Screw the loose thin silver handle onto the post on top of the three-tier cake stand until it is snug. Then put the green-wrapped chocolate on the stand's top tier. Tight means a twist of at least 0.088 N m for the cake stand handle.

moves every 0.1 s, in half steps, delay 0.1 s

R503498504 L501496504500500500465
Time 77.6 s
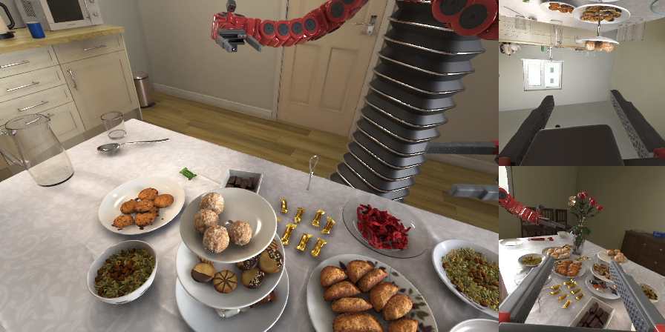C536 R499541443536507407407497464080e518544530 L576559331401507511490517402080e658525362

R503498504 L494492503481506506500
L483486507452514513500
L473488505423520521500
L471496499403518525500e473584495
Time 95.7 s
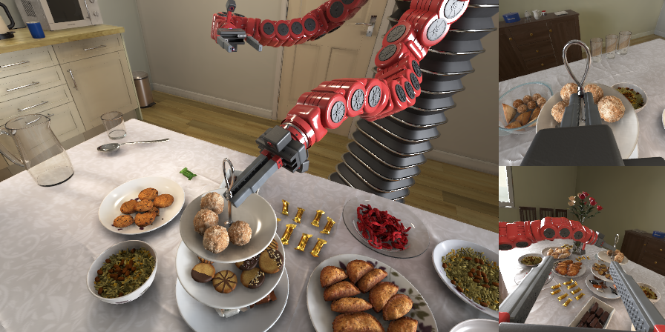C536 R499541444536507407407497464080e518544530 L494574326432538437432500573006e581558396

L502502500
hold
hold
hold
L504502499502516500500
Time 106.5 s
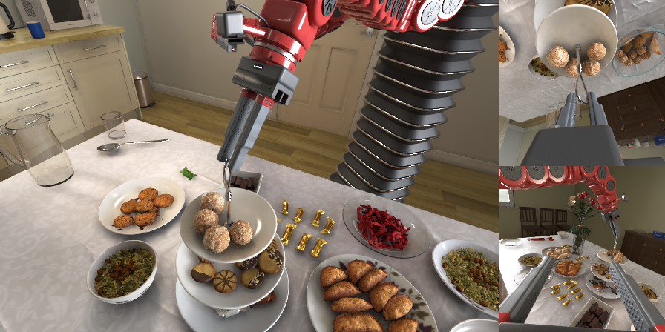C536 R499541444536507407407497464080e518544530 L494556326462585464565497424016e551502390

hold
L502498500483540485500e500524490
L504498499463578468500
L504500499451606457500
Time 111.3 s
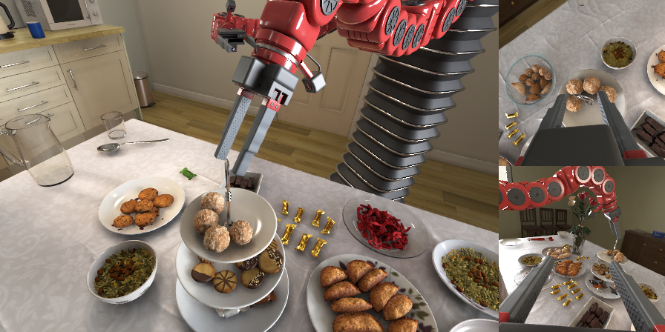C536 R499541444536507407407497464080e518545530 L494557326461585464439506579044e555514384

L502496502552386547500
L502496502552386547500
L502496502552386547500
L502498502552388549500
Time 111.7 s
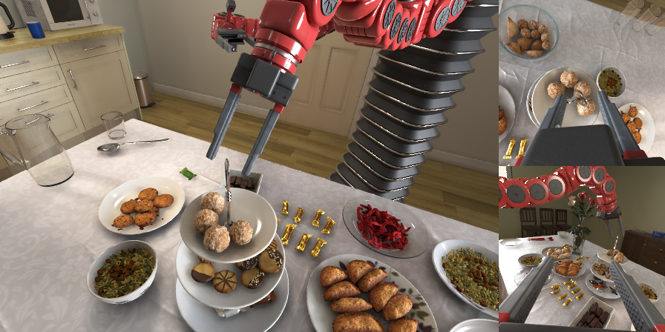C536 R499541444536507407407497464080e518545529 L494556326461585464408465516044e554512386

Re496498503 L502500502552386549500e489472514
L502498500552386547500
L502496502552386547500e487458517
Re496496503 L503494504552388547500e492470510
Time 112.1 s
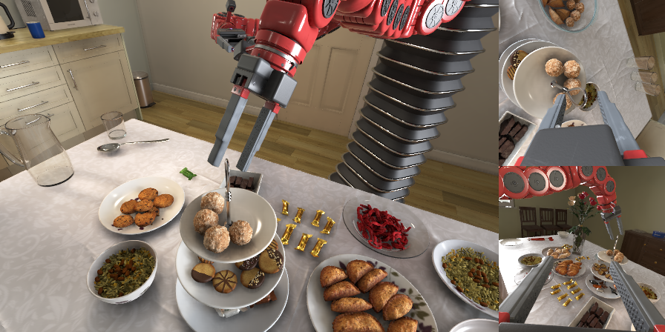C536 R499541444536507407407497464080e518545530 L494557326461585464437447442044e552507388

L503498506552386547500e497490505
L504496501552386549500e498494500
L502498502552386549500e499498496
Re494492501 L502496502552386549500e498488498
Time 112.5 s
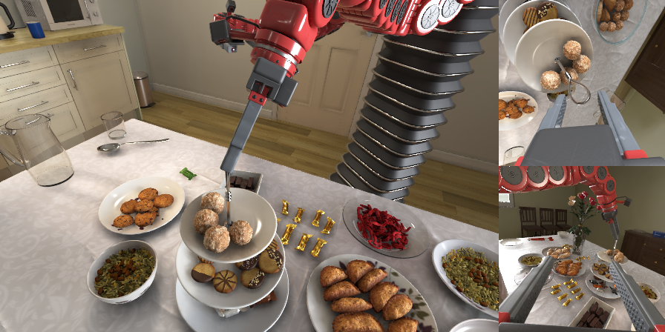C536 R499541444536507407407497464080e518545530 L494556326461585464508464407044e552504390

L504500501550394545500e498496500
L502496502532426530500
L502498502517464515500
hold
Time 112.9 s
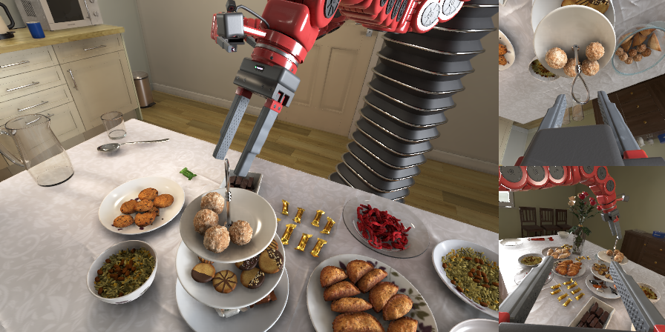C536 R499541444536507407407497464080e518545530 L494556326461585464564497423044e552503390

L504498501500498500471
L502498502
hold
hold
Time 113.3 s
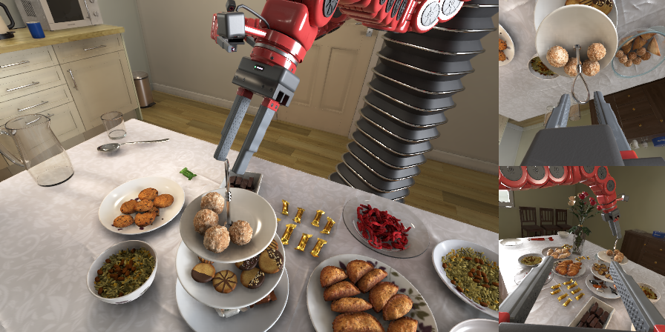C536 R499541444536507407407497464080e518544530 L494556326461585464566498425026e551502390

hold
hold
hold
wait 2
L504498501
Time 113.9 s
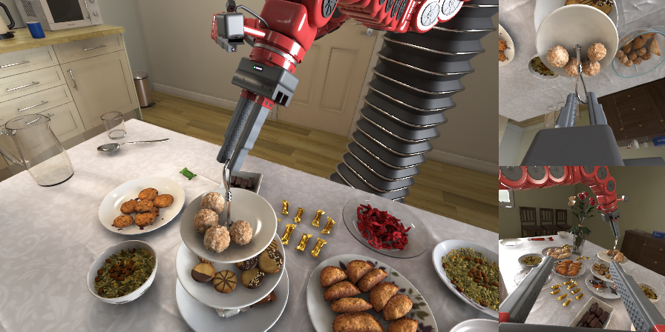C536 R499541444536507407407497464080e518545530 L494557326462585464566498425015e551502390

hold
hold
Re494498501 L504498501483540485500e502524491
L504498501463578468500
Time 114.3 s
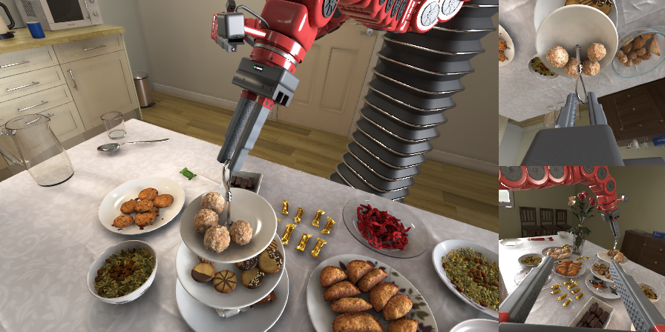C536 R499541444536507407407497464080e518545530 L494557326462585464566498425015e551502390

L504498501450606455500
L504500499448612451500
L504498501448614451500
L504498499448614453500
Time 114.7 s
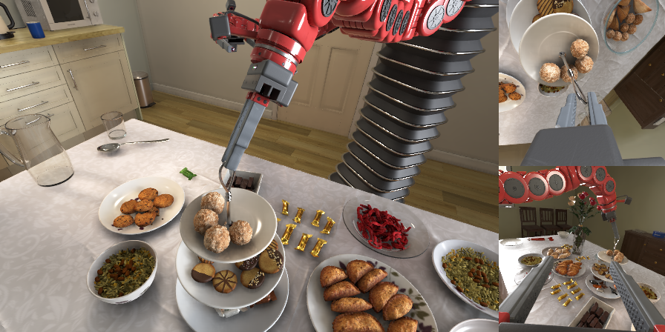C536 R499541444536507407407497464080e518544530 L494557326462585463513466407015e553510388

L502498500448614453500
L502496502450614453500
L502496502448614451500
L503496504448614451500
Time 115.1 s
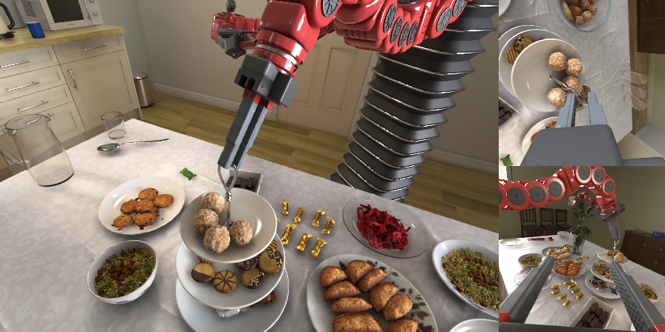C536 R499541444536507407407497464080e518544530 L494557326461585464441447439016e554513385

L501498504448614451500
L500500502448614451500
L502500500448614451500
L504498499448614451500
